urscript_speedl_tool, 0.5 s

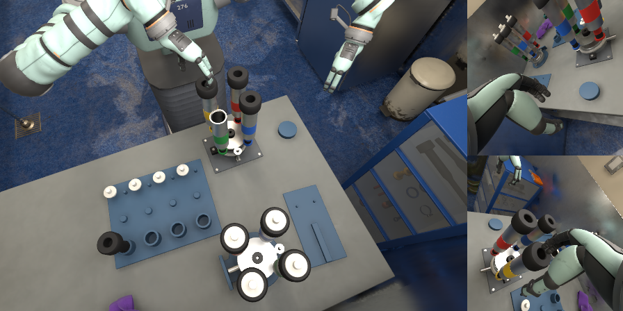R -100 475 436, 2 100 -2, 82 -3 -57, 67, tips 13 -2 105, 20 77 106, 6 77 107. L 265 577 498, 0 100 0, 42 0 91, 43, tips 13 -11 104, 20 -67 105, 5 -67 105. Base. Camera 1578, -2 91 42, 100 2 0

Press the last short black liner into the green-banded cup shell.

speedl(in_tool([-0.129, 0.007, -0.040, 0.00, 0.00, 0.00]), a=5) # right
rq_move(34) # right
set_thumb([0.000, 0.000, 0.000]) # right
set_index([0.000, 0.008, 0.000]) # right
set_middle([0.000, 0.015, -0.004]) # right
speedl(in_tool([0.002, 0.002, -0.001, 0.00, 0.00, 0.00]), a=5) # left
rq_move(117) # left
set_thumb([0.000, 0.000, 0.000]) # left
set_index([0.000, 0.000, 0.000]) # left
set_middle([0.000, 0.000, 0.000]) # left
set_base([0.000, 0.000, 0.000])
